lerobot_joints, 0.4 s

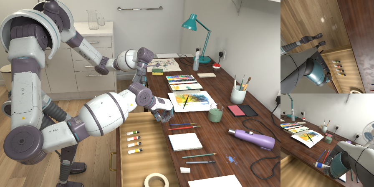R joints 33 58 -10 117 57 -59 26, 654 -347 226, 3 25 -97, 99 12 7, 3, tips 21 44 153, 30 68 154, 5 68 155. L joints 58 19 -38 107 76 -103 170, 577 -92 220, -3 -91 -40, 52 -36 77, 0, tips 22 -43 153, 25 -70 155, 9 -56 79. Torso joints 444. Camera 461 -1158 863, 9 85 -51, 99 -11 0
{"right_j1.pos": 33.5, "right_j2.pos": 58.4, "right_j3.pos": -10.3, "right_j4.pos": 116.5, "right_j5.pos": 56.8, "right_j6.pos": -58.9, "right_j7.pos": 26.2, "right_grip.pos": 2, "right_thumb_x.pos": 20.9, "right_thumb_y.pos": 44.3, "right_thumb_z.pos": 153.1, "right_index_x.pos": 30.4, "right_index_y.pos": 67.5, "right_index_z.pos": 154.4, "right_middle_x.pos": 5.4, "right_middle_y.pos": 67.8, "right_middle_z.pos": 154.5, "left_j1.pos": 58.3, "left_j2.pos": 19.2, "left_j3.pos": -38.0, "left_j4.pos": 106.8, "left_j5.pos": 75.7, "left_j6.pos": -103.4, "left_j7.pos": 170.3, "left_grip.pos": 0, "left_thumb_x.pos": 22.3, "left_thumb_y.pos": -42.6, "left_thumb_z.pos": 153.3, "left_index_x.pos": 24.5, "left_index_y.pos": -69.9, "left_index_z.pos": 155.3, "left_middle_x.pos": 8.8, "left_middle_y.pos": -56.2, "left_middle_z.pos": 79.2, "t1.pos": 443.7}

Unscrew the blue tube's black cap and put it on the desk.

{"right_j1.pos": 46.2, "right_j2.pos": 54.3, "right_j3.pos": -16.6, "right_j4.pos": 100.7, "right_j5.pos": 59.7, "right_j6.pos": -60.9, "right_j7.pos": 15.3, "right_grip.pos": 0, "right_thumb_x.pos": 22.7, "right_thumb_y.pos": 57.5, "right_thumb_z.pos": 148.9, "right_index_x.pos": 29.7, "right_index_y.pos": 56.5, "right_index_z.pos": 150.3, "right_middle_x.pos": 5.6, "right_middle_y.pos": 64.6, "right_middle_z.pos": 153.1, "left_j1.pos": 74.6, "left_j2.pos": 26.0, "left_j3.pos": -54.0, "left_j4.pos": 101.7, "left_j5.pos": 78.0, "left_j6.pos": -105.3, "left_j7.pos": 169.4, "left_grip.pos": 0, "left_thumb_x.pos": 23.5, "left_thumb_y.pos": -57.3, "left_thumb_z.pos": 149.3, "left_index_x.pos": 26.7, "left_index_y.pos": -55.8, "left_index_z.pos": 150.0, "left_middle_x.pos": 8.8, "left_middle_y.pos": -56.0, "left_middle_z.pos": 79.9, "t1.pos": 443.0}
